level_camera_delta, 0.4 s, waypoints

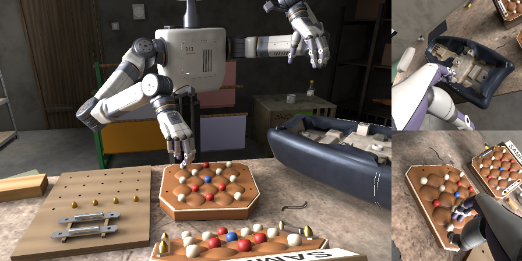R -47 364 721, 0 100 0, 53 0 -85, 28, tips 15 26 124, 24 68 125, 6 69 126, -10 41 66, -22 40 58. L 343 126 912, 0 100 0, -38 0 92, 96, tips 15 12 123, 21 -106 124, 4 -106 125, -13 -107 122, -28 -104 102. Base. Camera 436, -1 36 93, 100 2 0

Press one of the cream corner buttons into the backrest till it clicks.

R501491501500500500497t500503500i500498500m500496500r500500500l501499502 L500500500 B500500500
